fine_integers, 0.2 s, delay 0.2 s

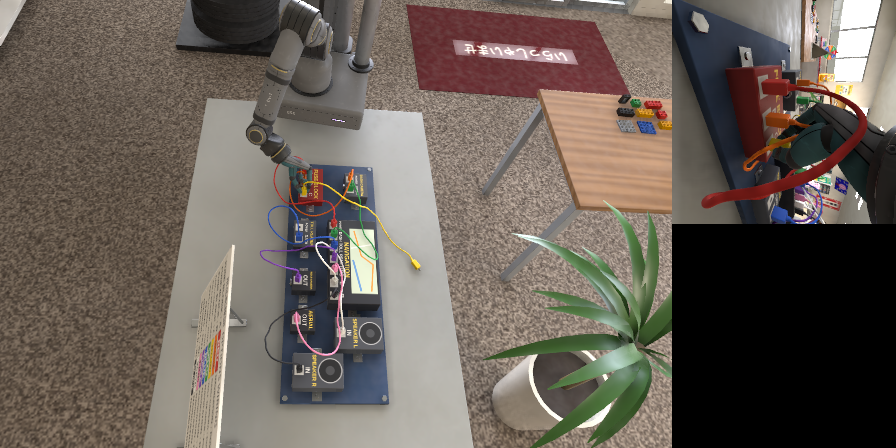R 443 38 62, 60 23 -77, -30 95 4, 0, tips 9 32 103, 13 52 106, 5 37 54. Base. Camera 1234 108 1184, -52 3 -85, -11 99 11
44273,3776,6243,-3608,24253,1860,19,934,3179,10309,1272,5232,10587,532,3685,5435,0,0,0

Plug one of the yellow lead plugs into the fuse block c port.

44327,3682,6048,-3603,24283,1770,1228,1357,2156,10469,1273,5540,10530,534,3662,5916,1,-1,0
